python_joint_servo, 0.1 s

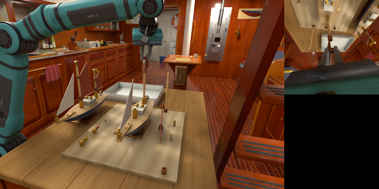R joints -1 16 65 30 105 -100, 776 113 1127, -14 47 -87, -96 -29 0, 16. Base. Camera 895 -596 1224, -17 92 -35, 98 18 2
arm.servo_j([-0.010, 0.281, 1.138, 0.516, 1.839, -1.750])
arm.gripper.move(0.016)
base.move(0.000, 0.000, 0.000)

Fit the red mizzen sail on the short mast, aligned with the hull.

arm.servo_j([-0.010, 0.276, 1.161, 0.514, 1.823, -1.759])
arm.gripper.move(0.010)
